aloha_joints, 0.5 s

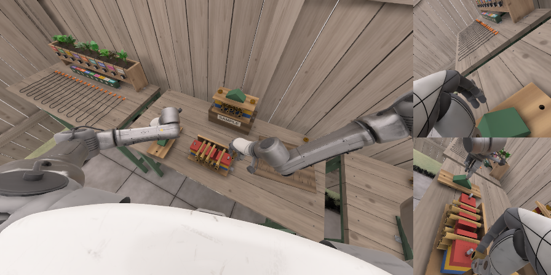R joints 79 49 -127 127 -9 -42 101, 442 -61 161, 2 2 -100, 63 78 3, 3, tips 16 37 134, 19 64 135, 7 48 67, -11 47 60. L joints 33 49 -63 104 25 -106 137, 558 371 94, 1 4 -100, -19 -98 -4, 63, tips 12 -11 134, 25 -91 135, 7 -90 136, -11 -43 71. Torso joints 903. Base. Camera 126 14 769, 54 11 -83, 19 -98 0
[0.569, 0.861, -1.099, 1.818, 0.443, -1.852, 2.388, 0.61, 0.012, -0.011, 0.134, 0.025, -0.091, 0.135, 0.007, -0.090, 0.136, -0.011, -0.043, 0.071, 1.371, 0.854, -2.214, 2.224, -0.164, -0.729, 1.771, 0.03, 0.016, 0.037, 0.134, 0.019, 0.064, 0.135, 0.007, 0.048, 0.067, -0.011, 0.047, 0.060, 0.903, 0.000, 0.000, 0.000]

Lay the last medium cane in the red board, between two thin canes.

[0.569, 0.861, -1.098, 1.822, 0.443, -1.855, 2.389, 0.61, 0.012, -0.011, 0.134, 0.025, -0.091, 0.135, 0.007, -0.091, 0.135, -0.011, -0.043, 0.071, 1.393, 0.595, -2.189, 2.049, -0.150, -0.536, 1.655, 0.00, 0.022, 0.059, 0.126, 0.020, 0.043, 0.127, 0.007, 0.048, 0.067, -0.011, 0.047, 0.060, 0.903, 0.000, 0.000, 0.000]
